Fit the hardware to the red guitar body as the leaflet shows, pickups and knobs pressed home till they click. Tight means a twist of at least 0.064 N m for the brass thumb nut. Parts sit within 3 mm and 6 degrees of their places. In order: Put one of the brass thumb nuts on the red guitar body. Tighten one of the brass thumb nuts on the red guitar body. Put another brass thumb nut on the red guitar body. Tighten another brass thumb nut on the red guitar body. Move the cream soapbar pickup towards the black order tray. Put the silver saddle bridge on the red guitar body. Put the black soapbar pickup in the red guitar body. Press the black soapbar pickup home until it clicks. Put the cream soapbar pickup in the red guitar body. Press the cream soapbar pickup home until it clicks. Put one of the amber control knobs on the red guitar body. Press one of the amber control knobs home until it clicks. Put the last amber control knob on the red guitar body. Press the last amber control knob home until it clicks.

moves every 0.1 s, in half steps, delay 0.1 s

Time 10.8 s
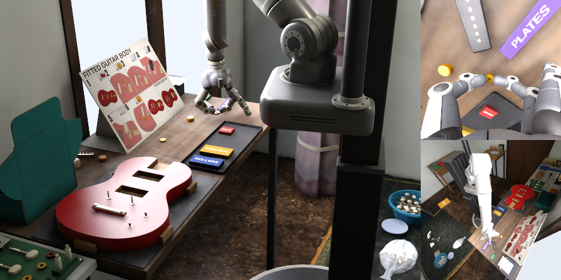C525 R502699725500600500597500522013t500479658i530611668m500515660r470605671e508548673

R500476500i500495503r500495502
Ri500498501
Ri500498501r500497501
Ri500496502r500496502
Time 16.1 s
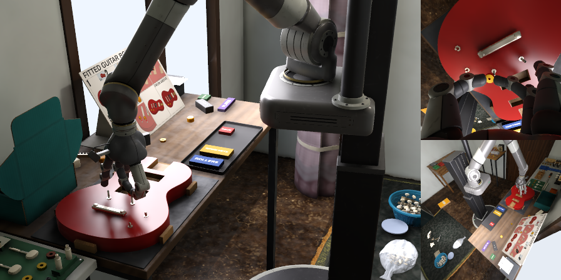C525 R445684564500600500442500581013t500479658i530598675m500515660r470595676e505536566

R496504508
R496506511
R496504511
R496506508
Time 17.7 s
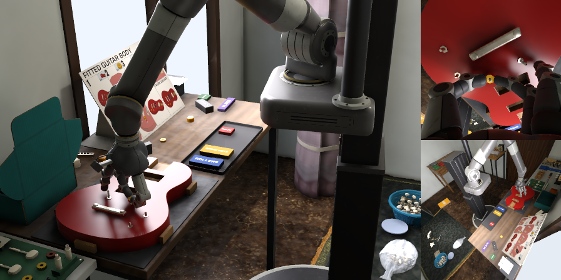C525 R444691566495600507442491581013t500480657i530598675m500516660r470595676e504541561

hold
hold
R500500500
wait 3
R500500500
hold
hold
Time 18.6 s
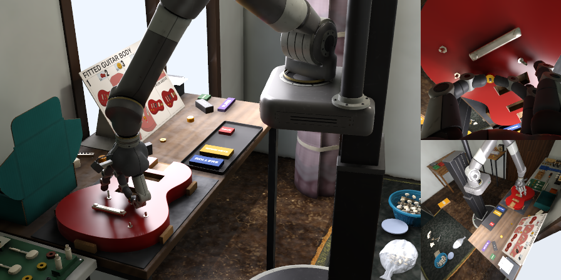C525 R444691566495600508442491581013t500480658i530597676m500516660r470595676e505542560

hold
Rt500503499i500499500m500495498
Rt500501499m500498499
Rt500499500i500501500m500501500
Rt500498500i500501500m500502500
Rt500496500m500504500
hold
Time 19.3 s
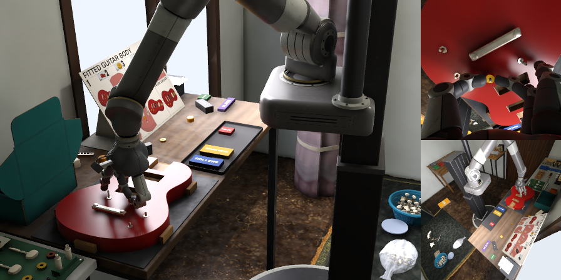C525 R444691566495600508442491581015t500479658i530598675m500517660r470595676e505542560

Rt500498500i500513492m500504500r500514492
Ri500520488m500502500r500517491
R500502500499500498500i500520487r500520488
R501508502495500496500i500514490r500516489
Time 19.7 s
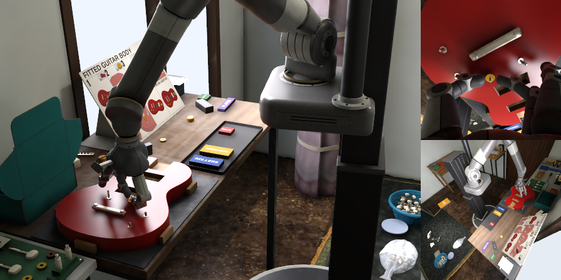C525 R444691566495600508442491581022t500476658i530612667m500521660r470609669e505542560

R500512503490500493500i500508493r500512490
R498510501490500493500i500505495r500508493
R498506501491500494500i500504496
Ri500503497
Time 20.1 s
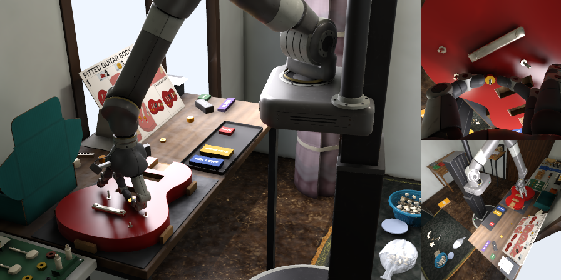C525 R444693566499600502441498581022t500476658i530620661m500521660r470623658e500542565

R500500500i500503497
R500500500
Ri500503497
Ri500503497
Ri500503497
R499500498i500505496
R488500491i500506495
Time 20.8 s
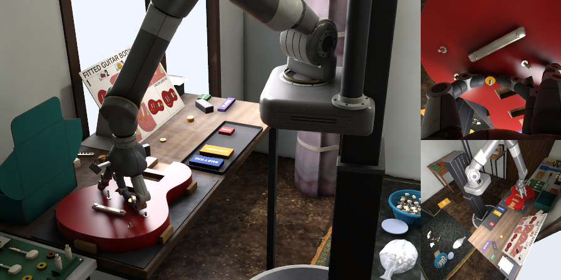C525 R444693566500600500441500581022t500476658i530617663m500521660r470624657e499542567

R480498483499502498500i500507494
R490498477i500505495
R507500480i500503497
R535500506
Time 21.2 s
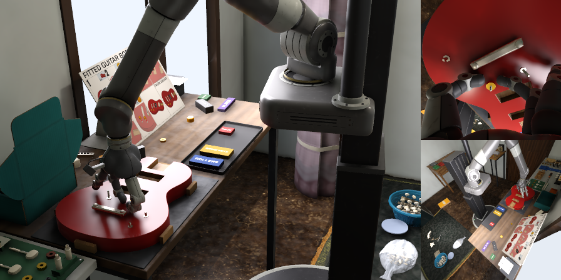C525 R441693563501600500442501582022t500476658i530623659m500521660r470624657e499544565

R548500534i500504496
R531500547
R493500538m500495498
R457500503i500503497
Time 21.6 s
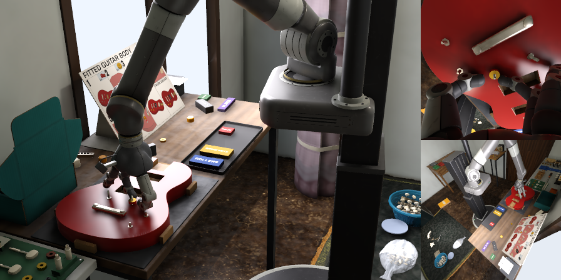C525 R448693568500600500442501582024t500476658i530622660m500523661r470624657e500540568

R446502471
R466500458
R509502466t500503499
R545498496
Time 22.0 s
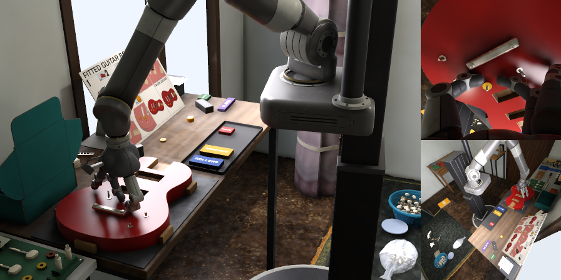C525 R440693564501600500442501581023t500475658i530621660m500521660r470624657e498544566

R556498531t500501500i500503497
R531502547
R491500537
R457498503i500503497
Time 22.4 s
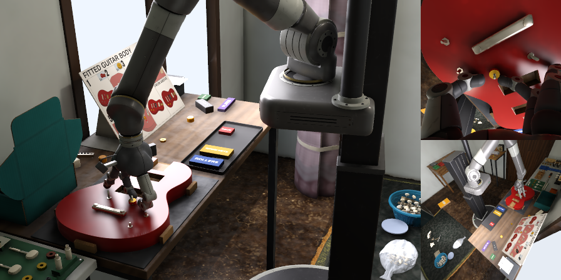C525 R448693568500600500442500582023t500476658i530620661m500523660r470624657e500540568

R447500470
R466500458i500503497
R509504466t500503499i500503497
R545500496i500503497
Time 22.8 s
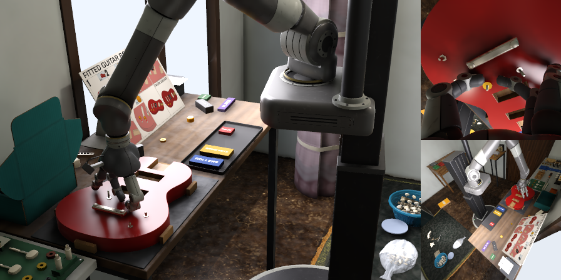C525 R440693564501600500442501581023t500475658i530619662m500521660r470624657e498544566

R554498529i500508493
R529502546i500507493m500497499
R492502536i500507493m500495498
R457500503i500502498
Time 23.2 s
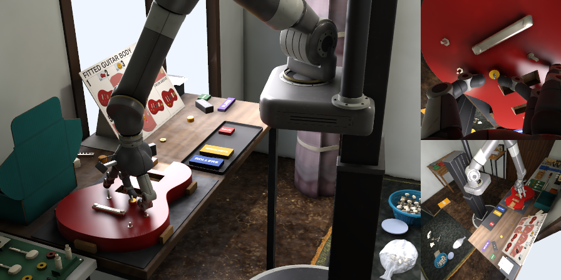C525 R448693568500600500442500582023t500476658i530622659m500523660r470624657e500540568

R445500471
R466498458t500502500m500500501
R509502466t500503499
R545500496t500501500
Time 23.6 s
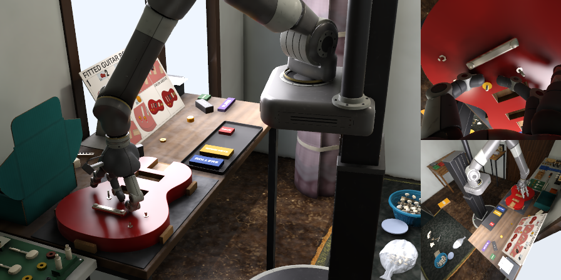C525 R440693564501600500442501581022t500475658i530625657m500521660r470624657e498544566

R554498529
R529500546m500497498
R492500539m500495497
R458500504m500498499
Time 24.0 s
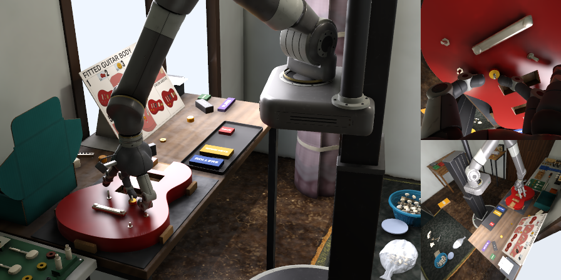C525 R448693568500600500442500582023t500476658i530625657m500523661r470624657e500540568

R447502470
R465500457
R508504464t500503499
R545498496
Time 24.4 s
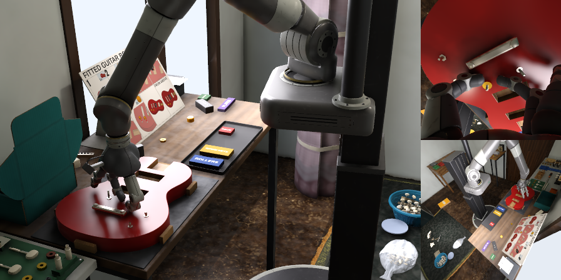C525 R440693564501600500442501581023t500475658i530625657m500521660r470624657e498544566

R556498531m500501500
R529502546
R492502536m500495498
R457498503m500498500
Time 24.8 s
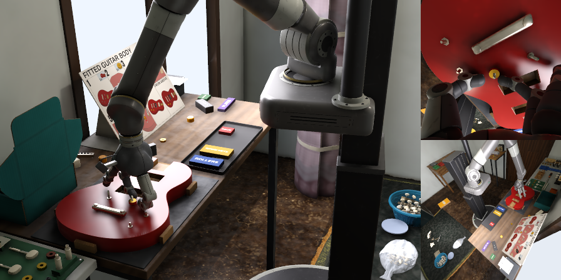C525 R448693568500600500442501582023t500476658i530625657m500523660r470624657e499540568

R445500471
R466500458
R509504466
R545498496t500501500
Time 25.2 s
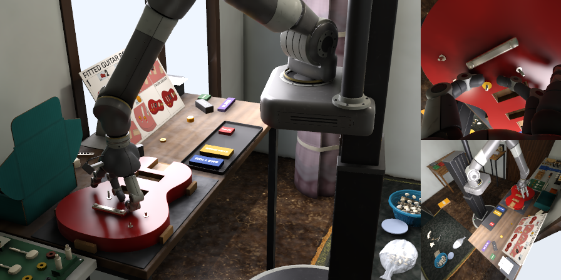C525 R440693564501600500442501581023t500475658i530625657m500521660r470624657e497544566

R554498529
R529502546
R496502541m500495498
R485498524m500499499
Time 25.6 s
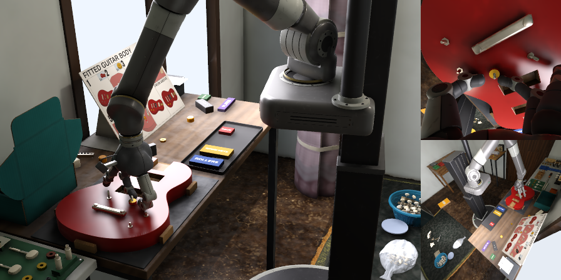C525 R448693568500600500442501582023t500476658i530625657m500523661r470624657e499540569

R493500508
hold
hold
R470500480
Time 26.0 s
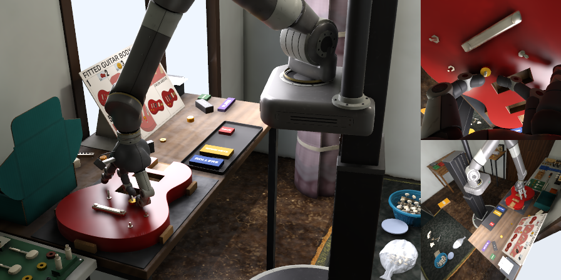C525 R446693571501600500442501581022t500476658i530625657m500521660r470624657e498540570

R448500461
R463500455
R508504464
R546498495
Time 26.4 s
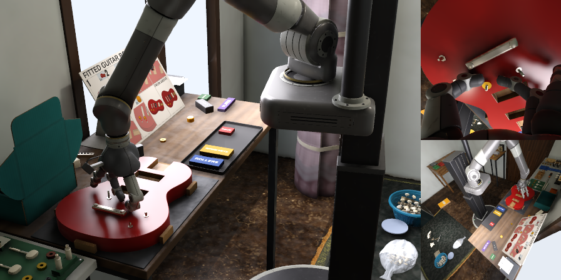C525 R440693564501600500442501581023t500475658i530625657m500522660r470624657e497544567

R557498529
R529502546
R491502537m500495499
R455500504m500498500e487520492
